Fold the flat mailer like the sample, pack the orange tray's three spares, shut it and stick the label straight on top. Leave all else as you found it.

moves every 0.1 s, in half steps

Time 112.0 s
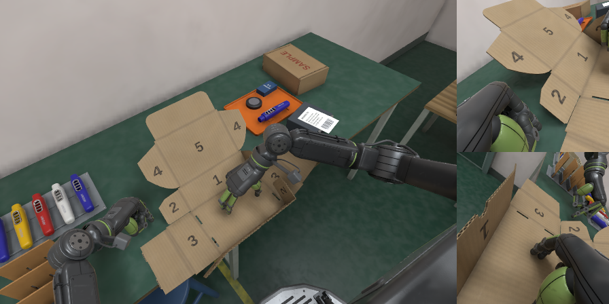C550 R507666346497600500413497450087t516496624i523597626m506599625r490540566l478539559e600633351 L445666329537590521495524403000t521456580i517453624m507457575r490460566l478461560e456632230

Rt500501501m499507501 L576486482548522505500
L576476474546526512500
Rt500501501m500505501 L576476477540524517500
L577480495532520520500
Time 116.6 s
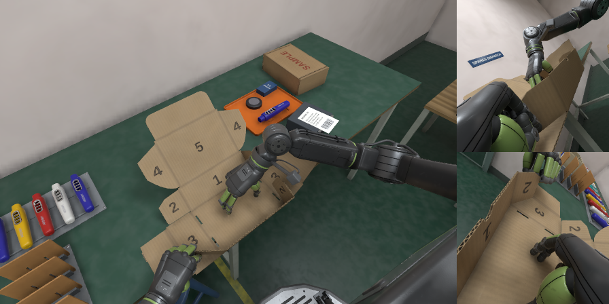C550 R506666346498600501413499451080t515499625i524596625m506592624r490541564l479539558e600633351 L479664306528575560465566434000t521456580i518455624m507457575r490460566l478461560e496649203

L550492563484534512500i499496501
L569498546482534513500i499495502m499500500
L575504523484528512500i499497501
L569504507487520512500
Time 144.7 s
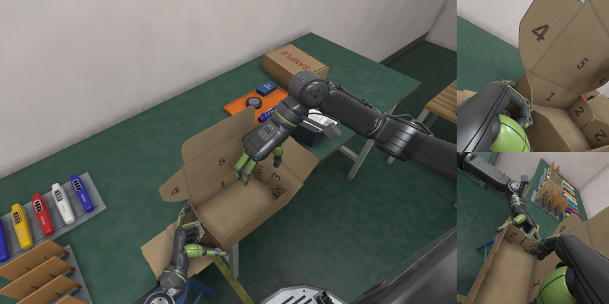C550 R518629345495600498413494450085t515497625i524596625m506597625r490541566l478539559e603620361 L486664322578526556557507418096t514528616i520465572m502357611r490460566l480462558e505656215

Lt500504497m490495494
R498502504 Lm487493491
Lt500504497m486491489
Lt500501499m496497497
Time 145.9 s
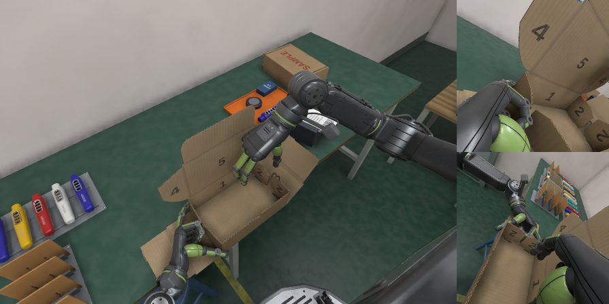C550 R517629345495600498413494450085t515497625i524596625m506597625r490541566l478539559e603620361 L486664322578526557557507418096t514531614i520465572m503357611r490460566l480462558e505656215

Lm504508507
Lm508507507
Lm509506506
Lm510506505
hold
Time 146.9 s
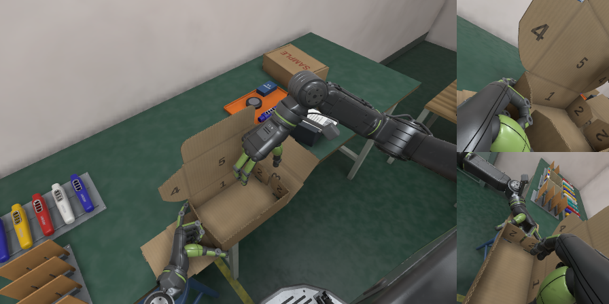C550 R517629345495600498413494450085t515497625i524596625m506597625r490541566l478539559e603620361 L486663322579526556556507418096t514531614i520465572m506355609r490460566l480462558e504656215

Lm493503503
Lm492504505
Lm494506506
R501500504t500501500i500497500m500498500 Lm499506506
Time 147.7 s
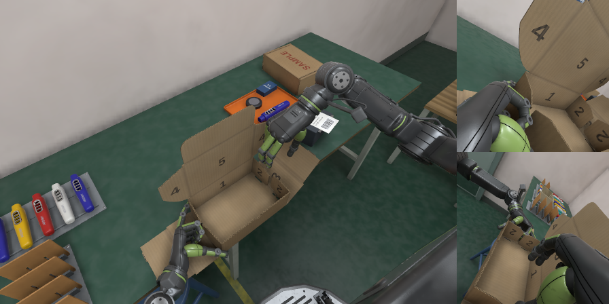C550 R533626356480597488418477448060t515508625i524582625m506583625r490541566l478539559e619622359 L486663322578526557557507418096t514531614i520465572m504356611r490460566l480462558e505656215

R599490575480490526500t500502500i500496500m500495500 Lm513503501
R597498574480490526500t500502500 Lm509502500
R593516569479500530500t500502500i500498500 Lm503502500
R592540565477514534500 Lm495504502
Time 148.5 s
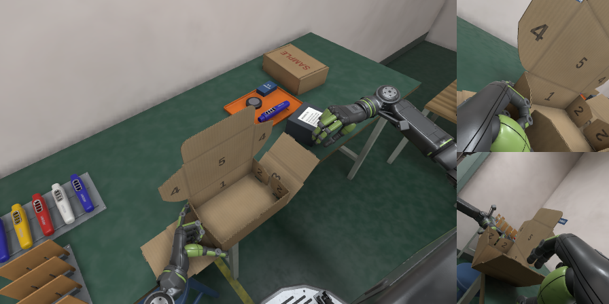C550 R566642380434570472437428471049t515514624i524578625m506578625r490540566l478539559e646633340 L486663322579526556556507418096t514531614i520465572m497356611r490460566l480462558e504656215

R477578483492502510500i500501500m500501500 Lm498507506
R455566468i500501500 Lm506507506
R462542473500498500500 Lm513506505
R482518489 L506516503m513503502
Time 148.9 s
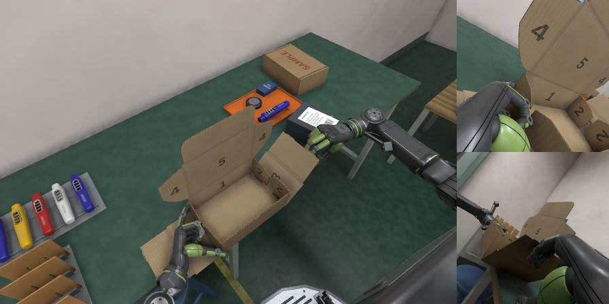C550 R559654375432567470439426472049t515515625i524579625m506579625r490540566l479539559e641640335 L486663322578526556557507418096t514531614i520465572m501356611r490460566l480462558e505656215

R494502500 Lm513501499
Lm513500498
Lm509502499
Lm502503502
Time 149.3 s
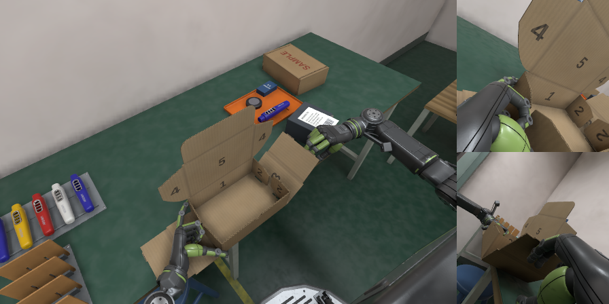C550 R559654375432567470439426472049t515515625i524579625m506579625r490540566l479539559e641641335 L486664322578526556556507418096t514531614i520465572m513355608r490460566l480462558e504656215

R493498498 Lm493504505
R475494485499498501500 Lm487505507
R460488471497496503500 Lm487506506
R453484467497494506500 Lm487508507
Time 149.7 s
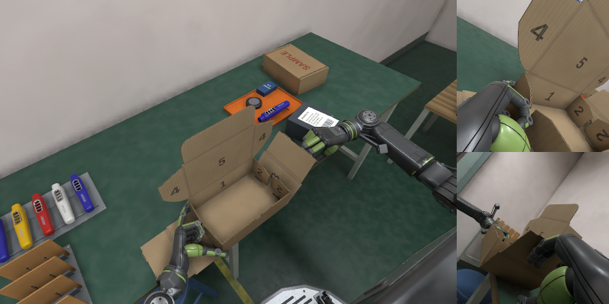C550 R554652370432566468441425472049t515515625i524579625m506579625r490540566l479539559e639642334 L486663322579526556556507418096t514531614i520465572m501355611r490460566l480462558e504656215

R453482467497494506500e485508498 Lm491509507
R453480470497494506500 Lm496509506
R461482476498496504500 Lm505503502
R477490486 Lm512499498
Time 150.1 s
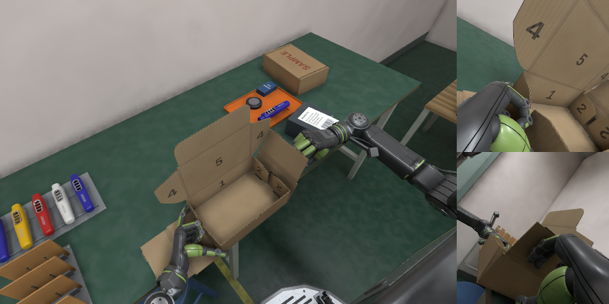C550 R546648364431563465444422471049t515515625i524579625m506578625r490540566l479539559e636644334 L486663322578526556557508418096t514531614i520465572m497356611r490460566l480462558e505656215

Rm500502500 Lt500499501m513499499
Lm513501499
Rm500503500 Lt501499501m511505502
Lm506507505
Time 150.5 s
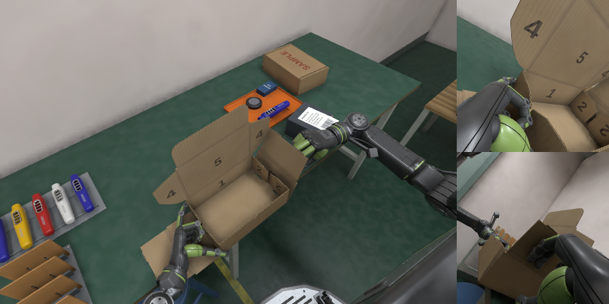C550 R545648364431563465445422471049t515515625i524579625m506578625r490540566l479539559e635644333 L486664322579526556556507417096t514529615i520465572m510354607r490460566l480462558e504656215

Lt501502499m500509508
Lm504507505
Lt501503498
Rm500503501 Lt502503498m505506503
Lm504505503
R496500501 Lm504504502
Lm503502502
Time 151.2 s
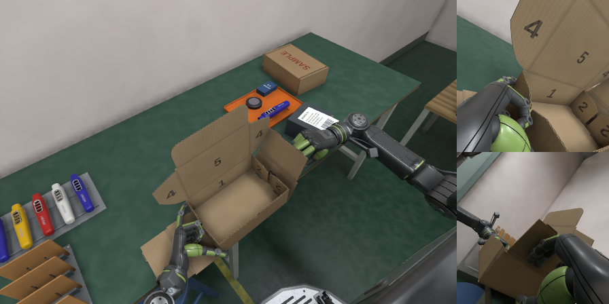C550 R545648364430563465445422471050t515515625i524579625m506580626r490540566l479539559e635644333 L486664322579526556556507418096t515533613i520465572m511355608r490460566l480462558e504656215

Lt499499501m503501502
Rm500501500 Lm502500502
Lt498499501m501501502
Li500499500
Rm501500500 Lt498502499m500504503
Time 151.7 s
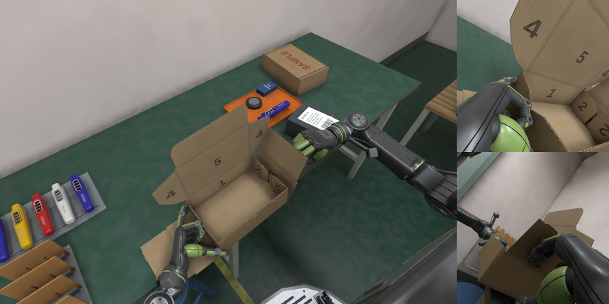C550 R545648364430563465445422471050t515515625i524579625m506580626r490540566l479539559e635644334 L486664322579526556556507418096t515528616i520465572m511353607r490460566l480462558e504656215

Lt498503498m500502501
Lt498504497m500501499
Lt499504497i500501500m500497497l498500500
Lm501495495
Rm500501499 Lt501500500m501496498
Lt501499501
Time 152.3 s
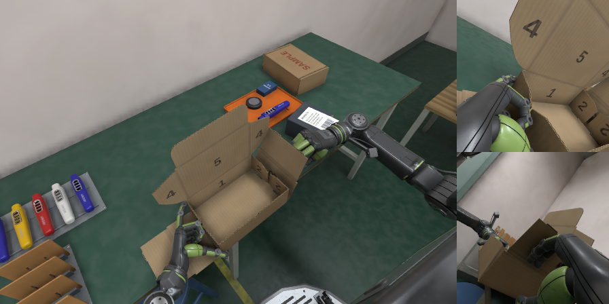C550 R545648364431563465445422471050t515515625i524579625m507579625r490540566l479539559e635644334 L486664322579526556556507417096t514532613i520465572m511349603r490460566l480462558e504656215

Lm500501502
Rm499501500
Lt501499501
Rm499501501
Rm500501501 Lt501499501
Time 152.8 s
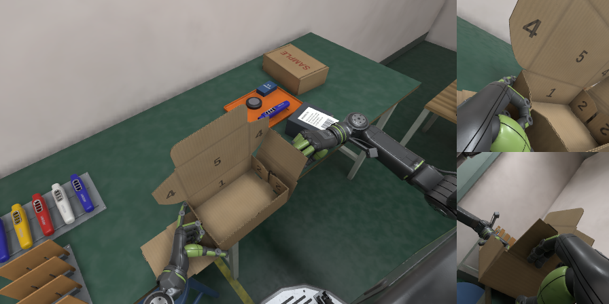C550 R545648364431563465445422471050t515515625i524579625m506579625r490540566l479539559e635644334 L486664322579526555556507417096t515529615i520465572m511349604r490460566l480462558e504656215

Lt501500500m500501500
hold
hold
R485496495500494497500 Lt501499501
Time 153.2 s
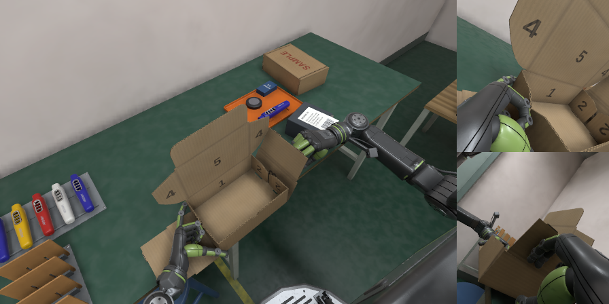C550 R545648364431563464445422470050t515515625i524579625m506579625r490540566l479539559e635644334 L486664322579526555556507417096t515530615i520465572m511351605r490460566l480462558e504656215

R475492488500490497500
R479494489500492497500 Lt501501499
hold
Lm499500501
Lt501498501m499501502
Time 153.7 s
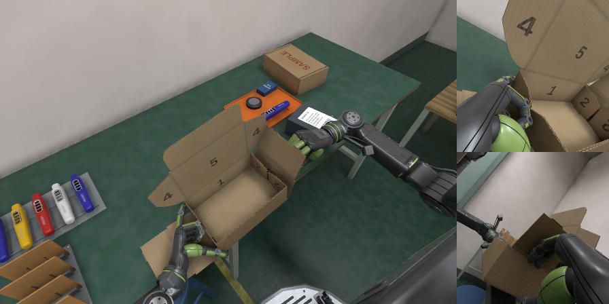C550 R542646362433564461445423468049t515515625i524579625m506579625r490540566l479539559e633644335 L486664322579526555556507417096t515531614i520465572m511350604r490460566l480462558e504656215

R500504503 Lm499501503
R512508510500506500500m501502500 Lt500498502m500502503
R527514521500510503500 Lt499498501m500504503
R536516527501510501500 Lt498500500m501500499
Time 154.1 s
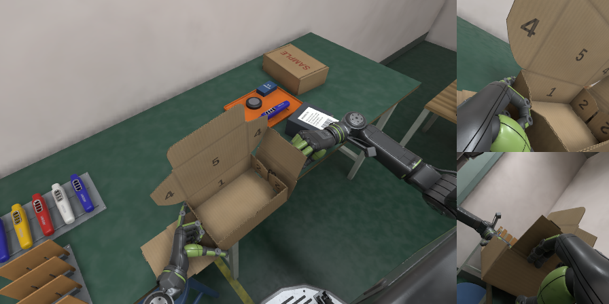C550 R545648364431563464445422470050t515515625i524579625m507580625r490540566l479539559e635644334 L486664322579526556556507417096t515530615i520465572m510350606r490460566l480462558e504656215

R531516525500506497500 Lm501497495
R518510516 Lm501498496
Lm500501500
Rm499499500 Lm500504505
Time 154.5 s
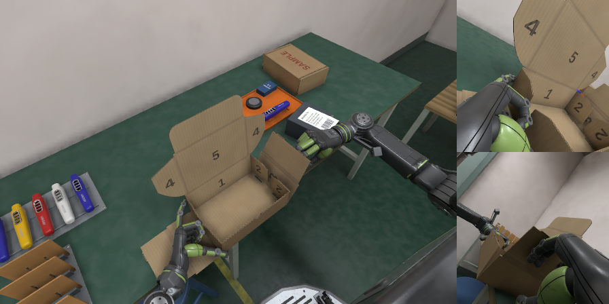C550 R549650367431564466443423471050t515515625i524579625m507580625r490540566l479539559e637643334 L486664322579526556556507417096t513530614i520465572m511348602r490460566l480462558e504656215

R499500501 Lm500506507
R496500501 Lm500505507
R485494492499498501500 Lm500507508
R472486485 Lm501507508
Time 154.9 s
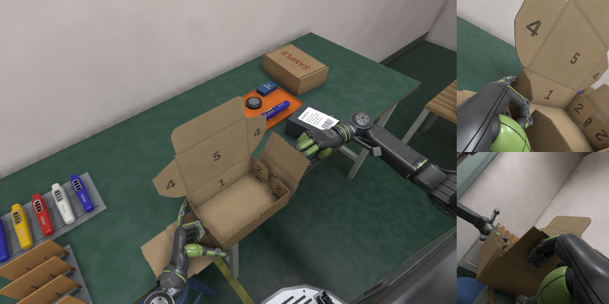C550 R548650366431563465444423471050t515515625i524579625m506579625r490540566l479539559e636644334 L486664322579526556556507418096t513530614i520465572m511349605r490460566l480462558e505656215

R466484480500494500500 Lm501508507
R464486479501490499500 Lm501505504
R464488479501488499500m501501500 Lm501501499
R467490482502488496500 Lm501499497
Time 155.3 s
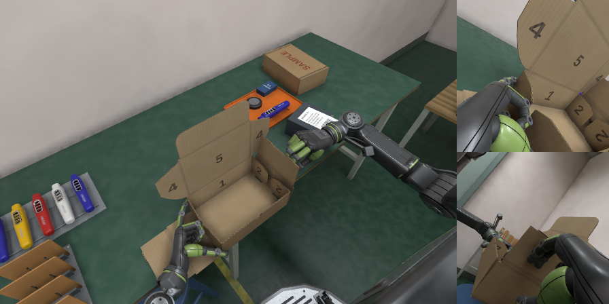C550 R541647361434564461445423467049t515515625i524579625m506579625r490540566l479539559e632644335 L486664322578526556557507418096t513531614i520465572m511352606r490460566l480462558e505656215

R478494491502492496500 Lm500498496
Lm500497497
Lm500499499
Lm500500502
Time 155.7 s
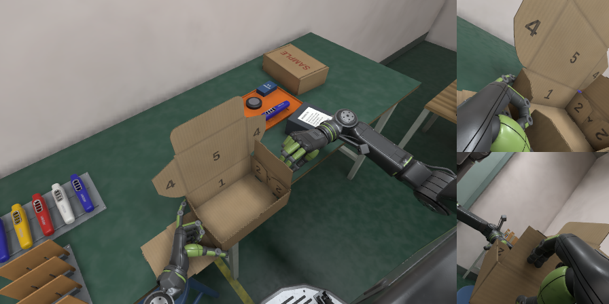C550 R539646360436566460445424464049t515515625i524578625m507580625r490540566l479539559e630644337 L486664322579526556556507417096t513531614i520465572m511348602r490460566l480462558e504656215

Ri500502500 Lm499503505
Lm489505507
Lm487508509
Lm489508508
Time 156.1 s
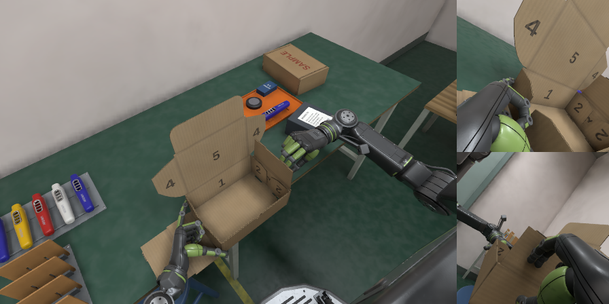C550 R539646360436565460445424464050t515515625i524579625m507580625r490540566l479539559e630644337 L486664322579526556556507418096t513531614i520465572m502350606r490460566l480462558e504656215

hold
Lm498506505
hold
hold
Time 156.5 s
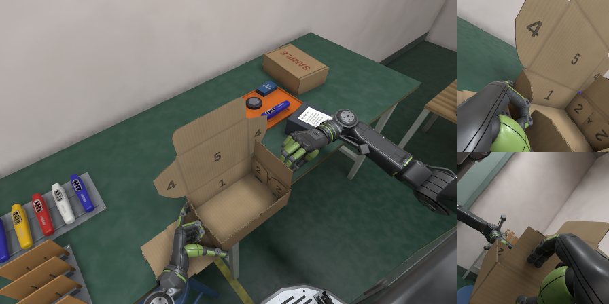C550 R539646360436565460445424464050t515515625i524579625m507580625r490540566l479539559e630644337 L486664322579526556556507418096t513531614i520465572m499353608r490460566l480462557e505656215

Ri501502500
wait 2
Lm501509507
Lm506508507
Lm510507505
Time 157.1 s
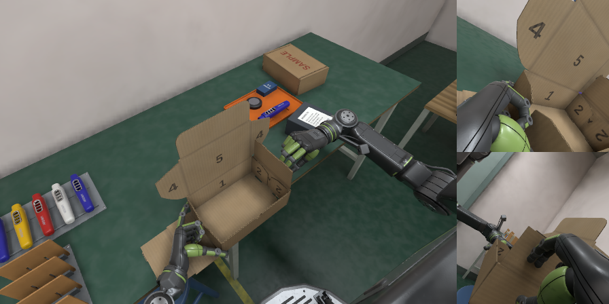C550 R539646360436565460445424465050t515515625i524580625m507580625r490540566l479539559e630644337 L486664322579526556556507418096t513531614i520465572m499354609r490460566l480462557e505656215

Lm513506504
Ri499501500 Lm513505503
Ri499501501 Lm511504502
Lt500499501m506503502
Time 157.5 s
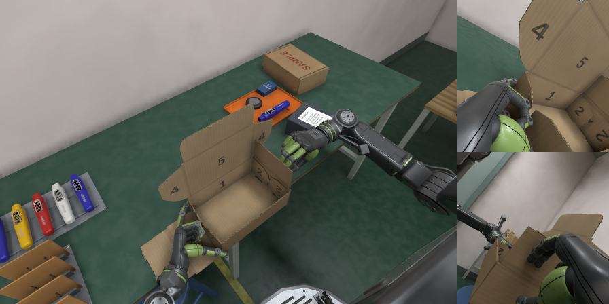C550 R539646360436565460445424465050t515515625i524580625m507580625r490540566l479539559e630644337 L486664322579526556557507418096t513531614i520465572m510355610r490460566l480462557e505656215

Lt501498501m500503502
Lt501498501m494503503
R499500501 Lt501498501m489503503
Lt501499501m487503504
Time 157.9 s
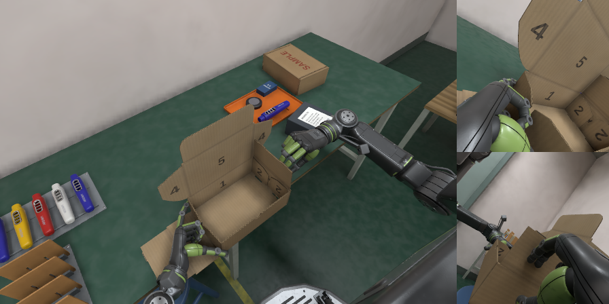C550 R539646360436565460445424464050t515515625i523580626m507580625r490540566l479539559e630644337 L486664322579526556556507417096t514529615i520465572m505355609r490460566l479462557e504656215

Ri500501499
R494500500
R476500489500496500500e488498508
R460500480501492499500
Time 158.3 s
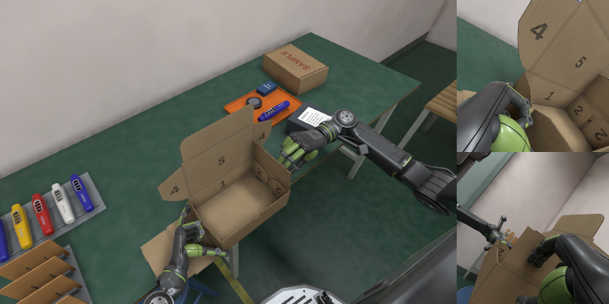C550 R537646359437565459446424464050t515515625i523579625m507580625r490540566l479539559e629644337 L486664322579526556556508417096t514529615i520465572m496354610r490460566l479462558e504656215

R456502478499498501500
R460506477494506505500
R468508480500504500500i501503501
R477506486508498490500m499500500
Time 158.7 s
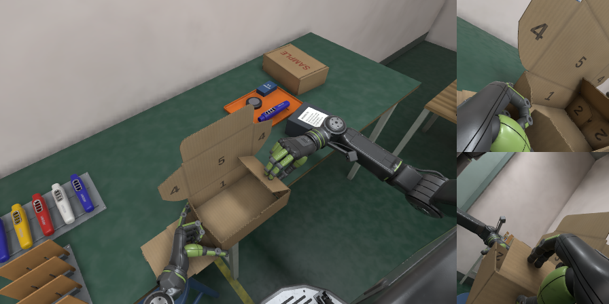C550 R530646354435563458447423465050t515515625i523579625m507579625r490540566l479539559e625646336 L486664322579526556556508417096t514529615i520465572m496354610r490460566l479462558e504656215

R482504489514494482500
R481506488518494475500i500499500
R481510488523492468500t500508499i499497499m500498500r500501499l500500499
R481512488524490464500t500510499i499496499m500497500r500500498l500500498
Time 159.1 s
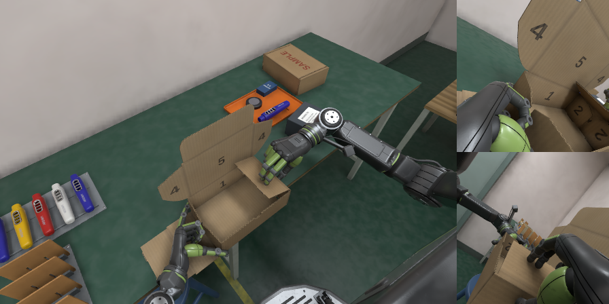C550 R527647353450580466436439453053t515511625i524579625m506579625r490540566l478539559e623641342 L486664322579526556556508417096t514529615i520465572m496354610r490460566l479462558e504656215

R481516488526494463500r500500497l500500497
R484518488529496463500i500499500r500500497
R485524489529498463500
R486528491527500464500r500501498l501501499
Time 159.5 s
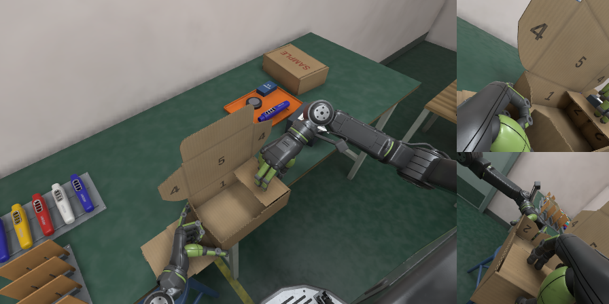C550 R526651351476596483425471441049t515512624i523577625m506576624r490540563l478539556e619634350 L486664322579526556556508417096t514529615i520465572m496354610r490460566l479462558e504656215

R489528494527500464500r500501498l501501498
R492528497526500466500r500500497
R494520500517500477500t500506500i500501501m500501501r499501498l500500498
R497510500t500504500m500502501l500500499
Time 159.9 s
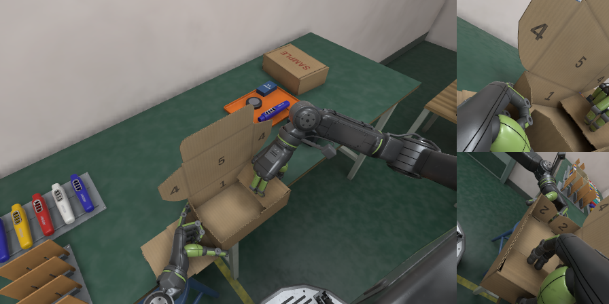C550 R525656351499600500421499439048t515513624i524577625m506576624r490541560l479540554e612630354 L486664322579526556556508417096t514529615i520465572m496354610r490460566l479462558e504656215

Rt500503500i500502500r500501500l500500501
Rt500502500m500502500r500500502
R499504501500500500500t500505500i500500499m500499500l500499502
R501506501504500502500t501510499i500497500m500496499
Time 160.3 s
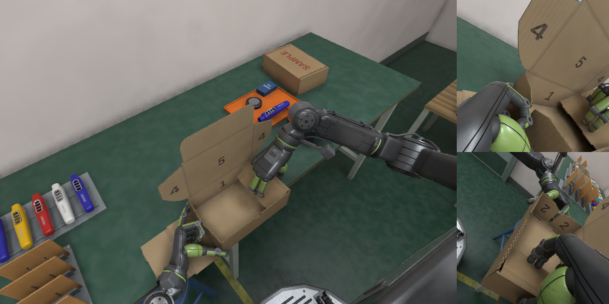C550 R525656351499600501421500439051t515513624i524579625m506578625r490541561l479540555e612630354 L486664322579526556556508417096t514529615i520465572m496354610r490460566l479462558e504656215

R506508503508498503500i500496500
R508510506513498505500t501510499m500495499
R510510505513500505500t500510499i500495499m500493499
R508508506511500503500t500510499i499494499m500493499
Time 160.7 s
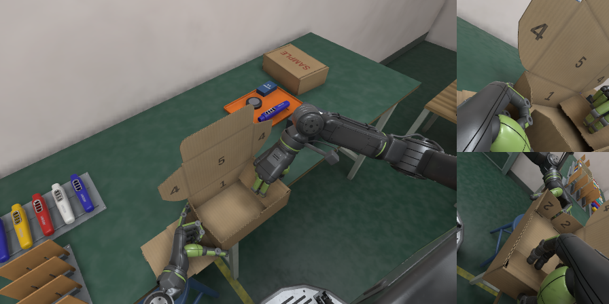C550 R527657352496599509421502438042t515519624i524576625m506576624r490541562l478539556e616631354 L486664322579526556556508417096t514529615i520465572m496354610r490460566l479462558e504656215

R507506505508500503500t501509499i499493499m500493499
R504506504508500503500t501509499i499493500m500493499
R504504504508500503500t501510499i500493500m500493499r500500499l501501499
R503504503506500503500t501511498i500493499m500493498
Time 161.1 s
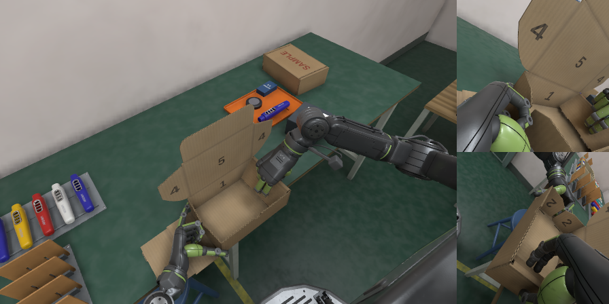C550 R528658353493598516421504439031t515524623i523571625m506569624r490541561l478540556e618631353 L486664322579526556556508417096t514529615i520465572m496354610r490460566l479462558e505656215

R503504503506500503500t501512498i500492498m500493498
R503504503507500502500t501514497i499492498m500493498
R501502501507500502500t501514497i499492499m500494499r500500499
R499502501506500503500t502515497i499492499m500494499l500500499
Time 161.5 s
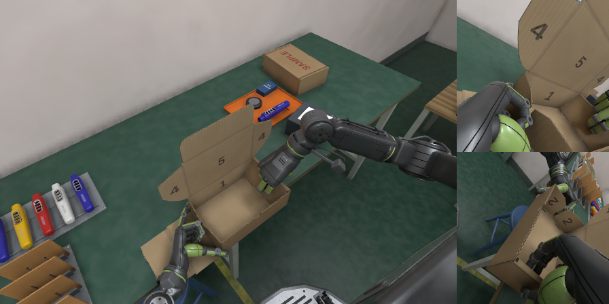C550 R528658353491597521421506439021t515528623i523565624m506564623r490541561l479540555e620631353 L486664322579526556556508417096t514529615i520465572m496354610r490460566l479462557e505656215

R499502501506500503500t502516496i500493498m500494499
R499502501t502517495i499492497m500494498
Rt502519495i499491498m499493498r500501499
R499504501t502520494i499491498m499492498l500500499
Rt502521493m499491497
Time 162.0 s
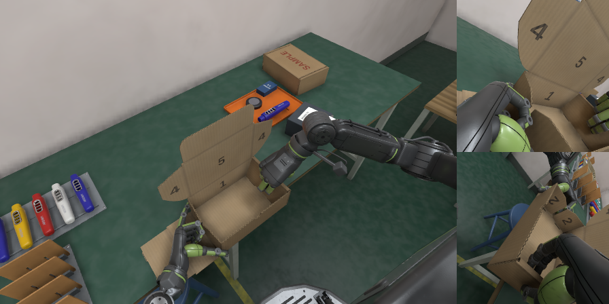C550 R529658353490597524421507439017t515530624i523563624m506562624r490542559l478540554e621631353 L486664322579526556556508417096t514529615i520465572m496354610r490460566l479462558e504656215

Rt502523492i499489496m500490496r500500499
Rt503524491
Rt503525491i499488496m500489496
Rt503526490r500500499l500501499
Rt503527489i498488496m499488495
R501504504496498504500t503528489r500501499
R504502504490498509500t503529488i498487495m499488494
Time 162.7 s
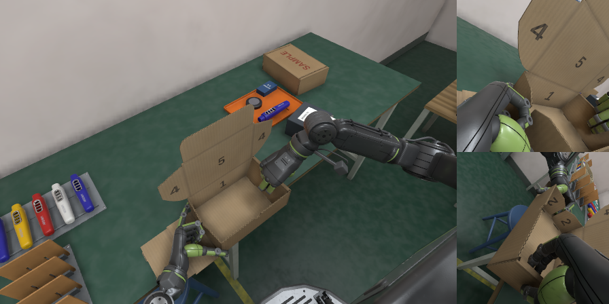C550 R529658354487597522421503438015t515531623i523562624m506561624r490542558l478541552e622632352 L486664322579526556556508417096t514529615i520465572m496354610r490460566l479462558e504656215

R505500506490500512500
R503500506490500512500t503530488i498486495m500487494r499500499l501500499
R503498506490500512500t504529487i498485494m500486493
R505498506491500511500
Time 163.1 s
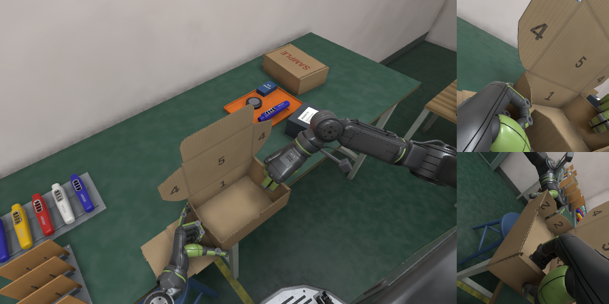C550 R530658354479597515421493439013t515534623i523562624m507561624r490542557l478541552e627633350 L486664322579526556556508417096t514529615i520465572m496354610r490460566l479462557e504656215

R504498504492500510500t504529487i498484494m498485492r500501499
R501498504494500508500t503529487i497482493m498482491l500501499
hold
hold
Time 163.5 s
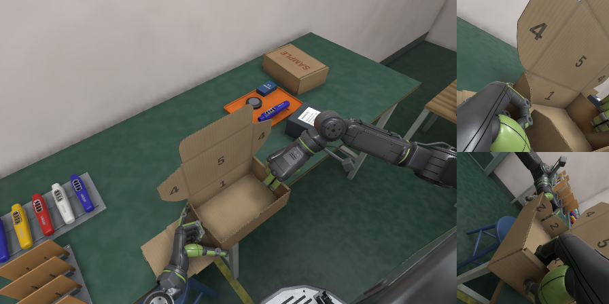C550 R530657355474596511422486439003t515539621i523557623m506557623r490543556l478542551e629633349 L486664322579526556556508417096t514529615i520465572m496354610r490460566l479462557e504656215

hold
R496498501494500487500t503520492i499492497m499491496
R494498503488500475500t503515495i499494499m499493498
R493500504486498470500t502511497m499495499
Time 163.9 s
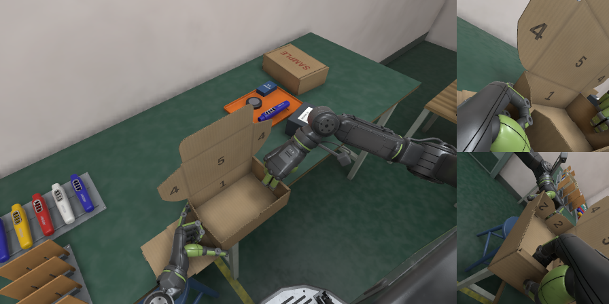C550 R530657355485599506421492439004t515538622i523557624m506558623r490543556l478542551e625632351 L486664322579526556556508417096t514529615i520465572m496354610r490460566l479462557e504656215

R493502504489498470500t502509497i499495498m500493497
R494506503491498478500t501508498i500496498m500495498
R497512503495500488500t501507498i500497499
R500518503497500494500t501507498i500498499m499497499
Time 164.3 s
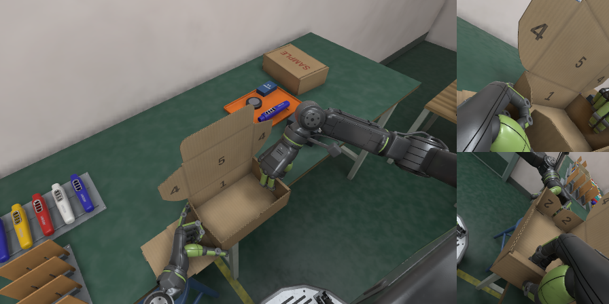C550 R530658355498600500421499439005t515536623i523557624m506556623r490543556l478542551e617629355 L486664322579526556556508417096t514529615i520465572m496354610r490460566l479462558e504656215

R501522501t501507498i500499500m500498500
R501524501t501506498
R501526501m500499500
Rt501508498i499500500m499500500
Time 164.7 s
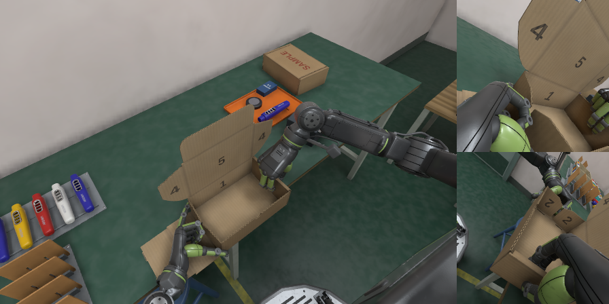C550 R530659355497600501421499438006t516535623i523556624m506556623r490544555l478542550e617630355 L486664322579526556556508417096t514529615i520465572m496354610r490460566l479462558e504656216

hold
R503524503
Rm501500500
hold
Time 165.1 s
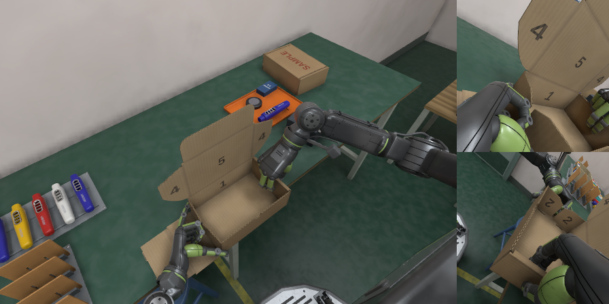C550 R530659355497600502421499438007t516535623i522557624m505557623r490544555l478542550e617630354 L486664322579526556556508417096t514529615i520465572m496354610r490460566l479462558e504656216

hold
R504528502
R504530502
R504532502
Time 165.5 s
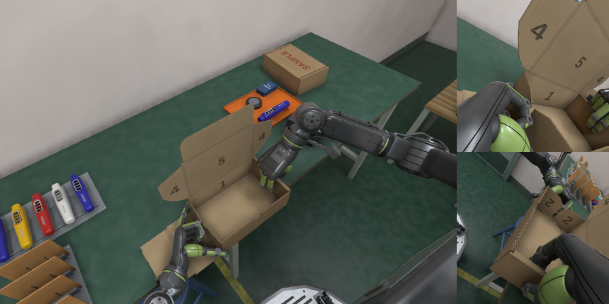C550 R529659355497600502421499438007t516535624i522557624m506557623r490544554l478542550e617630354 L486664322579526556556508417096t514529615i520465572m496354610r490460566l479462558e504656216

hold
R504532502
hold
Rt500508497
R504532502495502494500
hold
hold
Rt500509498r500500502
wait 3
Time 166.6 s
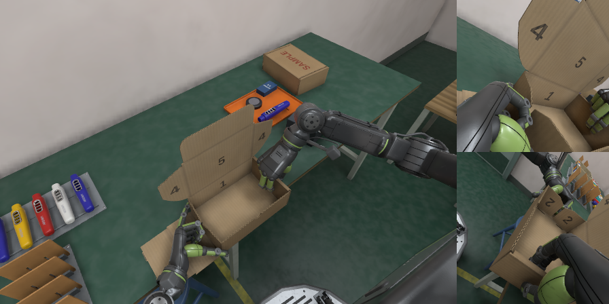C550 R529659355497600503421499438008t516534624i522557624m506557623r490543554l478542550e617630354 L486664322579526556556508417096t514529616i520465572m496354610r490460566l479462558e504656216

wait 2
R506526503t500507498i501502500m500502500r500499502l500499501 L497502497t501502499m513495494
R506520503t499497500i501509502m500509502r500499503l501498504 L488492487
R506514503t499486501i501518502m500519502r500498507l501498506 L473484473m513495493
R506506503t499481501i501520501m500520502r500499509 L461478460497498497500t500503498m504502500
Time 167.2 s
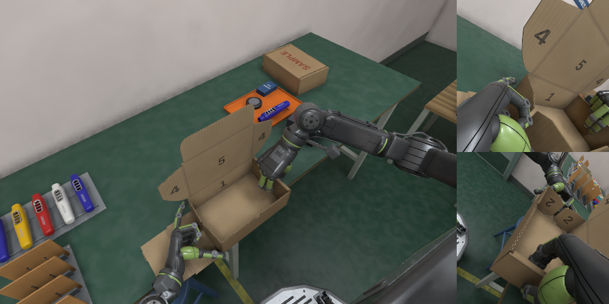C550 R529659355498600502421500438020t515530624i523566626m506565625r490543554l478540554e617630355 L483662319580524555555506417096t515528616i520465572m509350604r490460566l478462558e503655213

R506498503t500484500i500514500m500514500r500498510l500499503 L458474449492496497500m497504504
R504490502t500491500r500499508l500500502 L460474439487494498500m495504505
R503476500r500499506 L463474433485490498500e491474446
R499458499t500499500r500500505l501500502 L463472430485490498500m498502502
